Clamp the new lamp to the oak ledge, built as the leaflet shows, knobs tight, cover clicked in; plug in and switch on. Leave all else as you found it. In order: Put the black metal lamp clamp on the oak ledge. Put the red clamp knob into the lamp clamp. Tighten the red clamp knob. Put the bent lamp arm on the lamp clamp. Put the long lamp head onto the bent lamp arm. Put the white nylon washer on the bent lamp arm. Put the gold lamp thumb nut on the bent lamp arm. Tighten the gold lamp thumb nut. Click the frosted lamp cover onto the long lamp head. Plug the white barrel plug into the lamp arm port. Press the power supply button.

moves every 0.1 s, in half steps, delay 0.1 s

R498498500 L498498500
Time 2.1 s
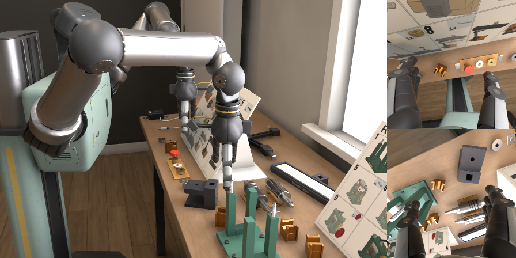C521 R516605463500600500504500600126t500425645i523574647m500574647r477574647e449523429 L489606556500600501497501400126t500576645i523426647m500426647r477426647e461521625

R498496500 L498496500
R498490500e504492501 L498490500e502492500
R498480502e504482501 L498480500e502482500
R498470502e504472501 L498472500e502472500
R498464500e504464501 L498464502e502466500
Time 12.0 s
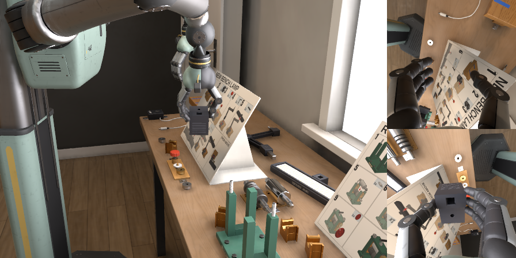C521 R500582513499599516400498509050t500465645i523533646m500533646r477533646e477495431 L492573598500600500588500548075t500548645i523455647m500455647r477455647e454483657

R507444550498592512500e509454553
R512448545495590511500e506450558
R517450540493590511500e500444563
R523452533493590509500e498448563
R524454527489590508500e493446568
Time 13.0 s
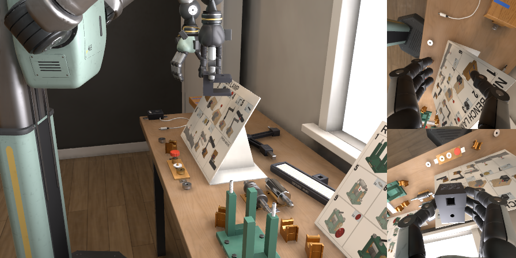C521 R510558530500600500503500600050t500465645i523533646m500533646r477533646e475468464 L492573598500600500588500548075t500548645i523455647m500455647r477455647e454483657

hold
R497498496500500498500
hold
R496496501 B499502501
B498508503
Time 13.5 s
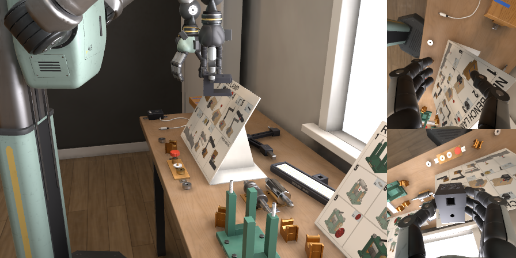C521 R510559529501600500503500600050t500465645i523533646m500533646r477533646e475468465 L492573598500600500588500548075t500548645i523455647m500455647r477455647e454483657

B496517507
B493526511
B491534514
B489542517
B487548520
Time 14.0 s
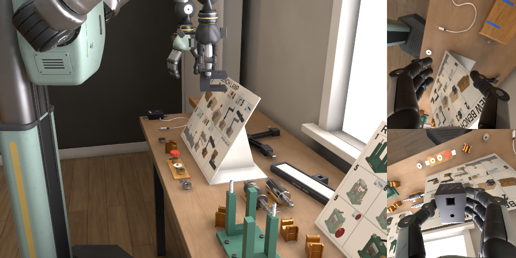C521 R507559547501600500500500600050t500465645i523533646m500533646r477533646e475468478 L487573614500600500586500551075t500548645i523455647m500455647r477455647e448483670

B485553522
B484557524
B483560525
B482563526
B482562526
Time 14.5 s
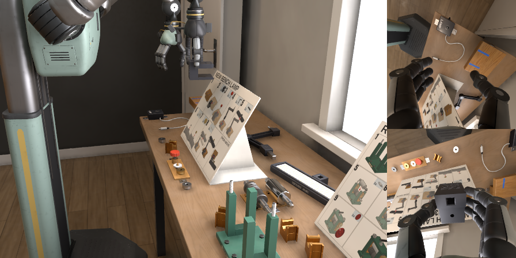C521 R497559588501600500491500600050t500465645i523533646m500533646r477533646e472468516 L471573654500600500581500559075t500548645i523455647m500455647r477455647e428483705

B483562527
R498496496500500500500 B484560526
B484557524
B485552521
B487547520
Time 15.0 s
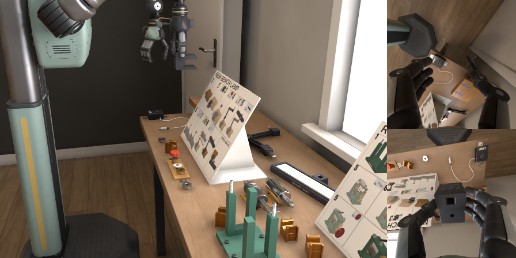C521 R482559632501600499481501598050t500465645i523533646m500533646r477533646e464468557 L450573695500600500575501566075t500548645i523455647m500455647r477455647e403483741

B490540517
B491533514
R501498494 B493524510
B496516507
hold
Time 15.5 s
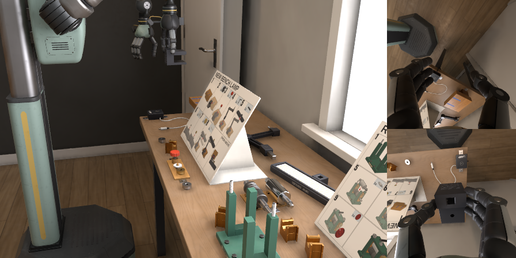C521 R472559656501600499476501597050t500465645i523533646m500533646r477533646e457468582 L436573717500600499571501570075t500548645i523455647m500455647r477455647e385483762

hold
hold
hold
hold
hold
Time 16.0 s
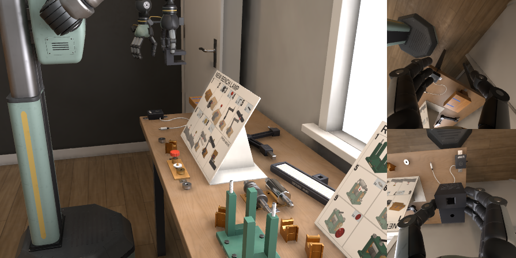C521 R472559656501600500476500597050t500465645i523533646m500533646r477533646e457468584 L436573717500600500571500570075t500548645i523455647m500455647r477455647e384483764

hold
hold
hold
hold
R498540498
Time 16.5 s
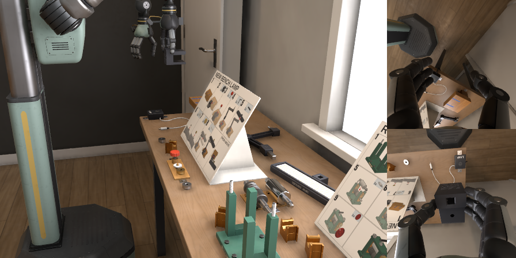C521 R472559656501600500475501597050t500465645i523533646m500533646r477533646e457468585 L436573717500600500571500570075t500548645i523455647m500455647r477455647e383483764

R498584500
R498604500
R500600498e528556518
R498598498e523554520
R496594497e522558517
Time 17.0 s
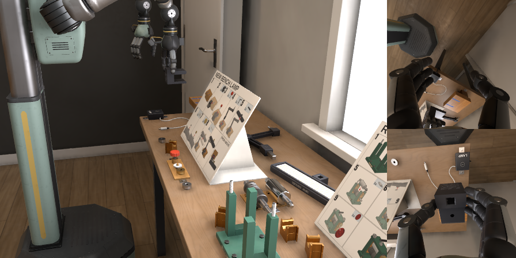C521 R473582657501600499475501597050t500465645i523533646m500533646r477533646e463479588 L436573717500600500571500570075t500548645i523455647m500455647r477455647e383483764

R496590497502502500500e517556519
R498586498
R500574500
R500558498
R498530498
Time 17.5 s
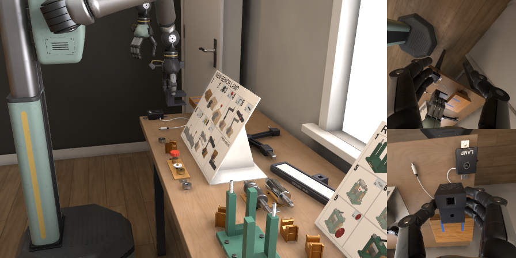C521 R472606657500600500476500597050t500465645i523533646m500533646r477533646e468494593 L436573717500600500571500570075t500548645i523455647m500455647r477455647e383483764

hold
hold
hold
R521506497500500498500
R541516496
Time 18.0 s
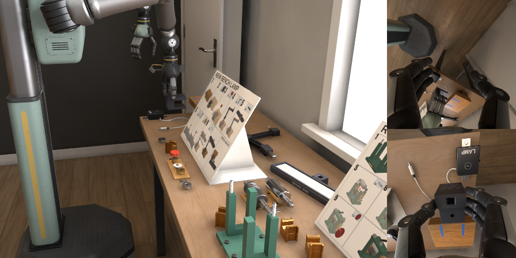C521 R473609657501600500476500597050t500465645i523533646m500533646r477533646e469497593 L436573717500600500571500570075t500548645i523455647m500455647r477455647e383483764

R541512498500500498500
R532502503
R524496504
R518496503
R510496499
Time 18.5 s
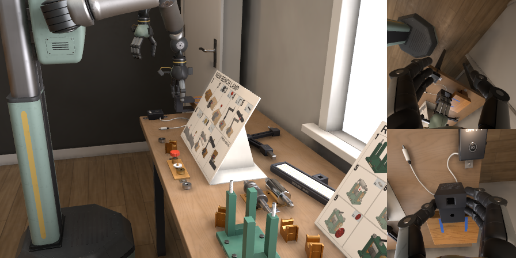C521 R482612658501600500476501597050t500465645i523533646m500533646r477533647e469500595 L436573717500600500571500570075t500548645i523455647m500455647r477455647e383483764

hold
hold
R498494498
hold
hold
R518496503e496498514
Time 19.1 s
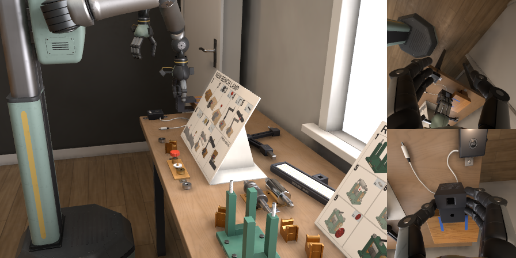C521 R484612658502600500476500597050t500465645i523533646m500533646r477533647e469500595 L436573717500600500571500570075t500548645i523455647m500455647r477455647e383483764

R537496510
R543496510502500498500
R537496508
R528494504
R516494502
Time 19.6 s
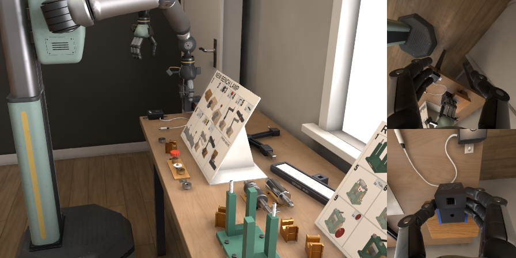C521 R492612660502600501476500597050t500465645i523533646m500533646r477533647e468501598 L436573717500600500571500570075t500548645i523455647m500455647r477455647e383483764

R508494501
hold
hold
hold
R498496498
hold
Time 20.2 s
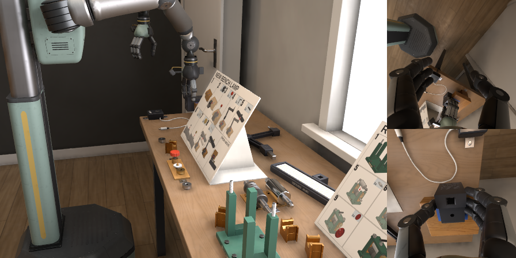C521 R494612661502600500476500597050t500465645i523533646m500533646r477533647e468502600 L436573717500600500571500570075t500548645i523455647m500455647r477455647e383483764

hold
R500496498500500500500
R498496498
hold
hold
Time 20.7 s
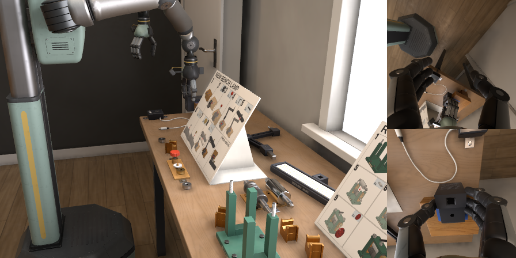C521 R494612661502600500476500597050t500465645i523533646m500533646r477533647e468502599 L436573717500600500571500570075t500548645i523455647m500455647r477455647e383483764

hold
Rt500524494
R500498498t500512498i500493499m500493499r500493499
R502496500t500499500i500500501m500500501r500500501
Ri500501500m500501500r500501500
hold
Rt500500499i500501499m500501499r500501499
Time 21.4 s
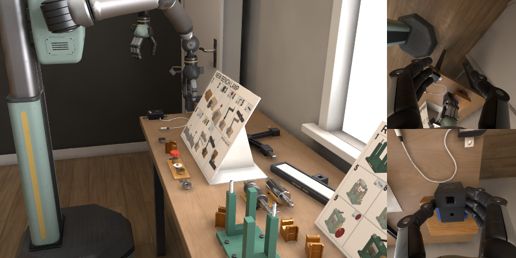C521 R495612661502600500476500597054t500463645i523534647m500534647r477534647e468502600 L436573717500600500571500570075t500548645i523455647m500455647r477455647e383483764

Rt500499500i500502500m500502500r500502500
Rt500496500i500505500m500505500r500506500
Rt500491500i500508500m500508500r500509500
Rt500489500i500510500m500510500r500510500
Rt500493500
hold
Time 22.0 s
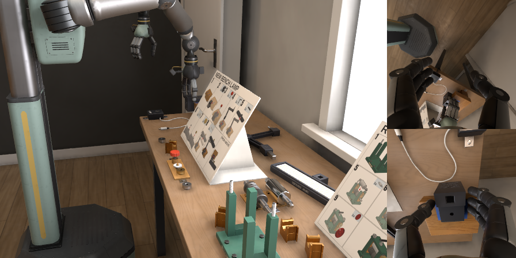C521 R495612661502600500476500597068t500456645i523542647m500542647r477542647e468502600 L436573717500600500571500570075t500548645i523455647m500455647r477455647e383483764

hold
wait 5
R498496498
R498488498
R499478496
R497464491
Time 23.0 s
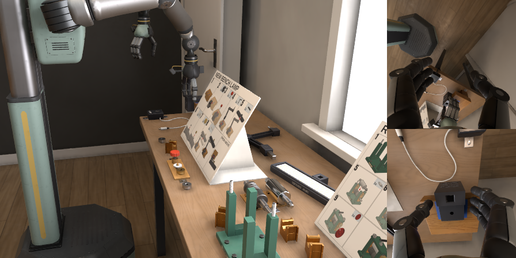C521 R495610661502600500476500597076t500453645i523546647m500546647r477546647e468501600 L436573717500600500571500570075t500548645i523455647m500455647r477455647e383483764

R494452483
R491450462500496500500
R487450437502490502500
R485460411503480505500e503458411
R484474390505466505500e500464395
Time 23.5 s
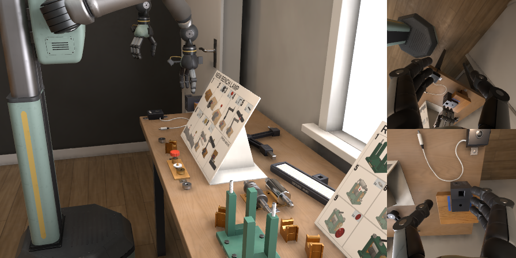C521 R492598651501600502471499596076t500453645i523546647m500546647r477546647e468493589 L436573717500600500571501570075t500548645i523455647m500455647r477455647e383483764

R481486384507454505500e493472384
R480492380507448505500t500501500e490494375
R480496378508444503500t500504500i500496500m500496500r500496500e487514371
R484502378508444501500t500508500i500493500m500493500r500493500e479530369
R490508377510444499500t500510500i500490500m500490500r500490500e470540374
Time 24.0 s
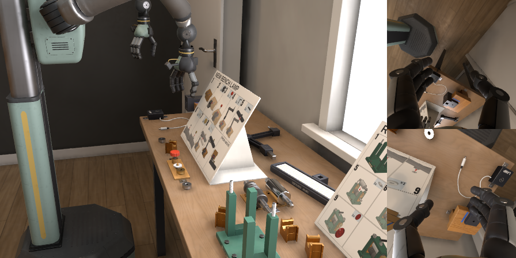C521 R487595619496600508431491572072t500454645i523544647m500544647r477544647e466488555 L436573717500600500571500570075t500548645i523455647m500455647r477455647e383483764

R496514378510446499500t500511500i500489500m500489500r500489500e462548377
R502520381509448495500t500507500i500496500m500496500r500497500e455546392
R502526381509448493500t500501500e448554399
R499530383509452491500t500501500i500498500m500498500r500498500
R499532383508454489500t500506499i500497499m500497499r500496499e434550413
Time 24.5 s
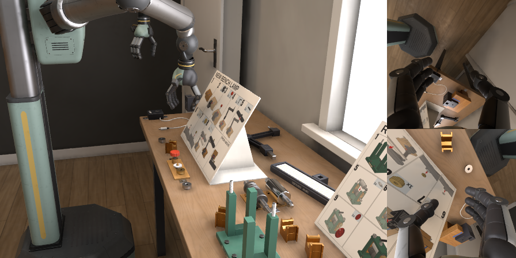C521 R487601586494599515405489529054t500464645i523535647m500535647r477536647e454500522 L436573717500600500571500570075t500548645i523455647m500455647r477455647e383483764

R495530382508456489500t500515497i500492499m500492499r500491499
R489526383506460489500t500501500i500498500m500498500r500498500
R483516384504464488500
R476504389501466492500
R472504401499472496500
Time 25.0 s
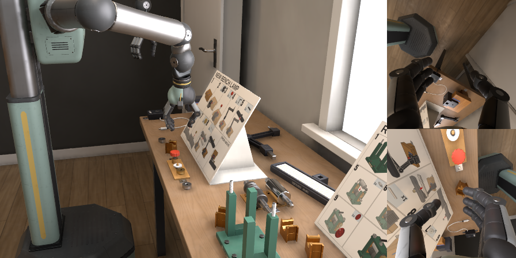C521 R484608554497598519400498492045t500468644i523531646m500531646r477531646e433512501 L436573717500600500571500570075t500548645i523455647m500455647r477455647e383483764

R474508419497478495500
R478528446496486497500
R488552474498492500500
R495550491
R500522500
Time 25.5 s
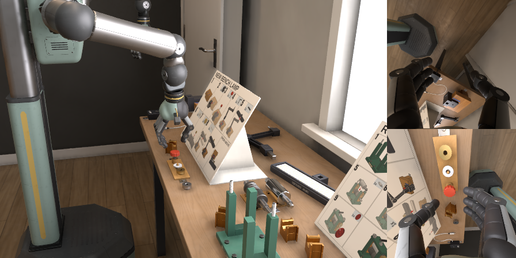C521 R479616538495598517403500476048t500466645i523531646m500531646r477532647e421517494 L436573717500600500571500570075t500548645i523455647m500455647r477455647e384483764

R498502500
hold
hold
hold
R500498502
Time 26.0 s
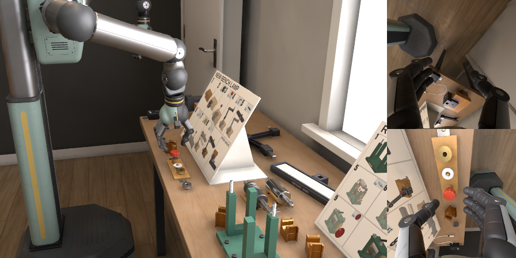C521 R479618537496598517403500476048t500466645i523531646m500531646r477532647e422517495 L436573717500600500571500570075t500548645i523455647m500455647r477455647e384483764

R499498506
hold
hold
hold
R501506504
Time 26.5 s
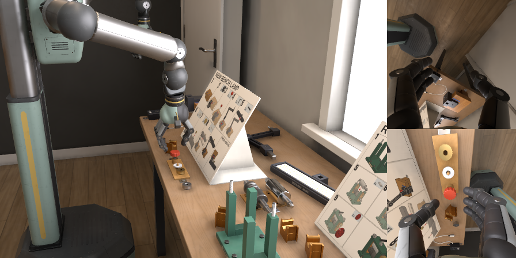C521 R479618538496598517403500476048t500466645i523531646m500531646r477532647e422517495 L436573717500600500571500570075t500548645i523455647m500455647r477455647e384483764

R505516509
R505526509e519508511
R501532506t500502500i500499500m500499500r500498500e517512509
R499530504t500505500i500495500m500495500r500495500e515510508
R498524500t500508500i500492500m500492500r500492500
